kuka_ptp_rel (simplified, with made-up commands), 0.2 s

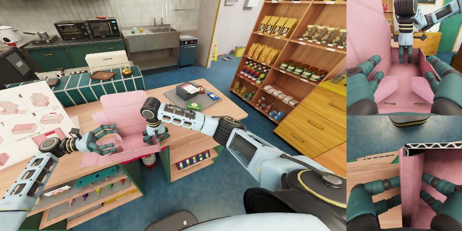R joints 58 20 -64 90 58 -104 -25, 475 -68 868, 0 -4 -100, 10 99 -4, 28, tips 19 -8 109, 19 36 119, -19 36 119, -19 -7 109. L joints 31 36 -29 71 131 -83 -1, 497 127 951, -8 -100 -5, -100 8 0, 86, tips 19 51 132, 19 -51 131, -19 -51 131, -19 51 131. Torso joints 684. Base. Head -20 45. Camera 128 -26 1387, 67 -24 -71, -34 -94 0

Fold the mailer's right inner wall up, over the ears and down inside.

R: PTP_REL {A1 -3.78, A2 4.63, A3 4.26, A4 4.03, A5 2.84, A6 5.66, A7 -2.25}
R: GRIP(0.0)
R: SET_thumb({thumb_x 0.0, thumb_y 5.2, thumb_z -4.4})
R: SET_index({index_x 0.0, index_y -15.2, index_z -6.2})
R: SET_middle({middle_x 0.0, middle_y -15.1, middle_z -6.2})
R: SET_ring({ring_x 0.0, ring_y 8.2, ring_z -7.0})
L: PTP_REL {A1 -0.08, A2 0.06, A3 0.03, A4 0.12, A5 0.03, A6 0.03, A7 0.01}
L: GRIP(86.2)
